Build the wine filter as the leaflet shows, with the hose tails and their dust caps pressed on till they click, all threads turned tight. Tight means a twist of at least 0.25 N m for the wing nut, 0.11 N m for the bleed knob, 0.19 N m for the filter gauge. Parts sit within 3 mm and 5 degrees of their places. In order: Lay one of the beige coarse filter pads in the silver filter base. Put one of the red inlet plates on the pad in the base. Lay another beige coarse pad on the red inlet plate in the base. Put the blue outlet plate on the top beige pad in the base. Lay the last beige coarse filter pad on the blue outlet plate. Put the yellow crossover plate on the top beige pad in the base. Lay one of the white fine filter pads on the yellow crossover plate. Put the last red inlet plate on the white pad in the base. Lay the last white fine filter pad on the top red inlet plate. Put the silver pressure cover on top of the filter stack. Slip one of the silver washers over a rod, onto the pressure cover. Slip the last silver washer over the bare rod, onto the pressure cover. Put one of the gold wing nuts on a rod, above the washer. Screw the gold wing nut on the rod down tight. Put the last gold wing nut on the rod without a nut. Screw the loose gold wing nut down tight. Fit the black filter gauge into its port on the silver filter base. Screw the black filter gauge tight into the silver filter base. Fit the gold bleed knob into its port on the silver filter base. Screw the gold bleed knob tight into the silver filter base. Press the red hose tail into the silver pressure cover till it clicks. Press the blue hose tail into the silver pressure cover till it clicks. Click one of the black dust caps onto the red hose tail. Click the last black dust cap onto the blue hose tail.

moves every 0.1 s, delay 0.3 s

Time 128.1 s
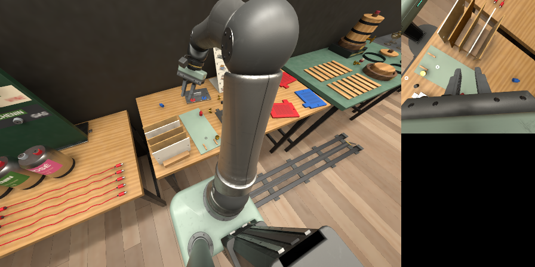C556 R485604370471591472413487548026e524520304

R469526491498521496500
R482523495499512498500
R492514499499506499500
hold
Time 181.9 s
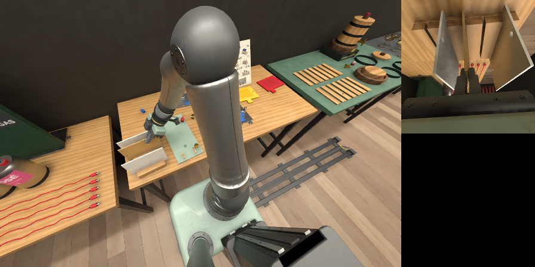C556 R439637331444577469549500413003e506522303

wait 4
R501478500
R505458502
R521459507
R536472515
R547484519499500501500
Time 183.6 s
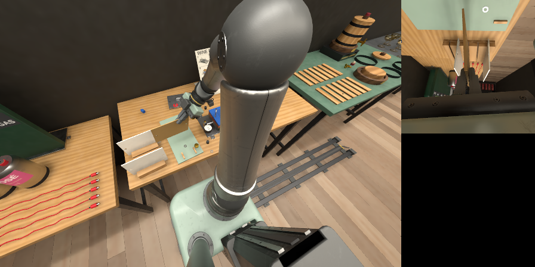C556 R480619348434572477549517414003e522517294

R551498525524500517500
R551497525526501516500e525512530
R552496526527503515500
R553496525527504513500
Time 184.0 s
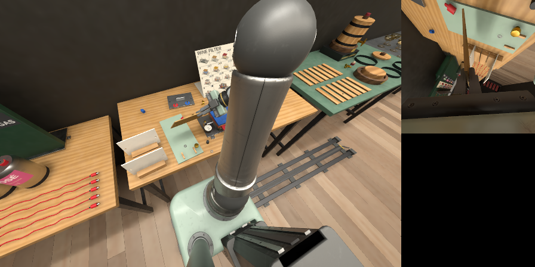C556 R500618358419559494542549424003e528519302

R553497525526505512500
R553498525525506511500
R552502524524507510500
R548513522523508508500
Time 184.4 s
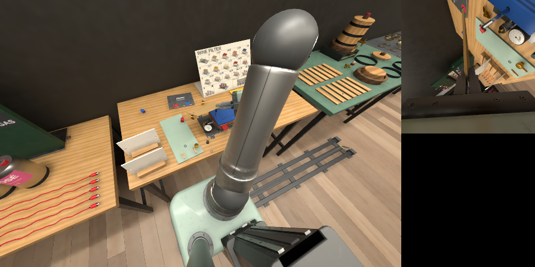C556 R526616371408533519521586454003e540526316

R541524518520508507500e548536520
R528528512515506505500e548532508
R516527507510504503500e536527504
R506522503505503501500
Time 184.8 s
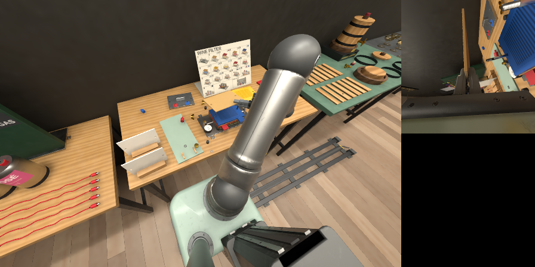C556 R549620382407510537505599486003e557539329

R501517501
R500509500501500500500
hold
hold
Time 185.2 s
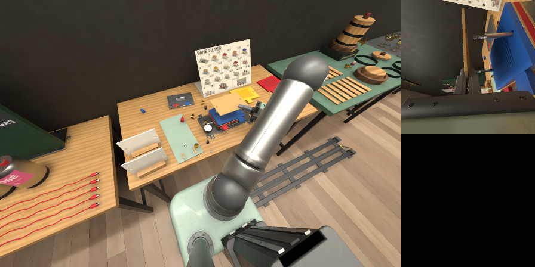C556 R555630384409500542500600499003e573551332

hold
hold
R499503500
R499506500499500500500
R500508500498501499500
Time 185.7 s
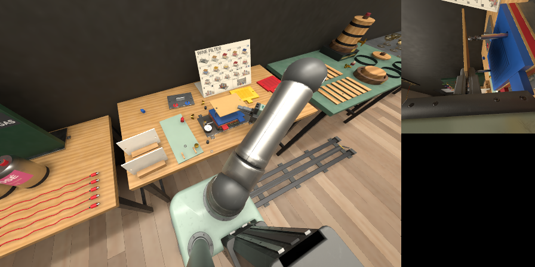C556 R555632385409500542500600500003e574553334

R500510500496500498500
R500511500495500498500
R500511501494500498500
R500507500496500498500
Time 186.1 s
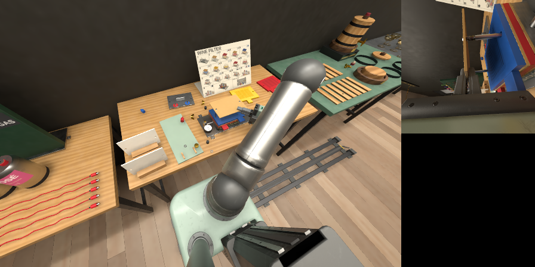C556 R555635385410501543501600498003e574554334

hold
hold
R500500500
hold
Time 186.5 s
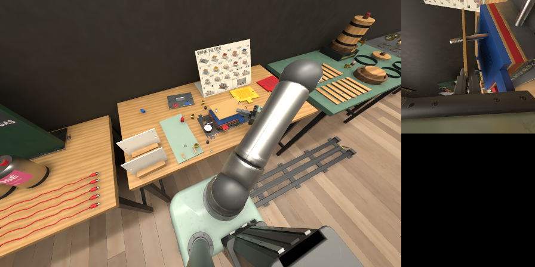C556 R555639385410507542504600491003e574554335

R500505500497500499500
R500512500491500496500
R500513501491500496500
R500507501495500498500
R500502500499500499521
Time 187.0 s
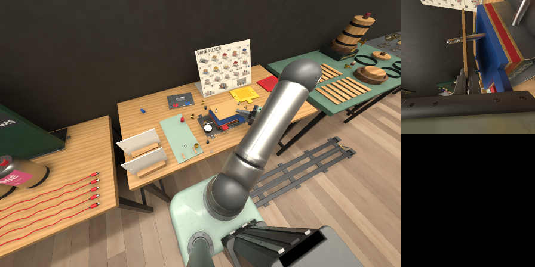C556 R555641385410510542505599487003e573554336

R499499500500500500500
R500499500
R500500500
hold
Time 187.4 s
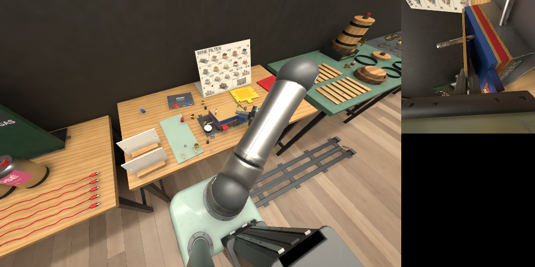C556 R555643385410516541509598481003e572554337

hold
hold
hold
R504500498
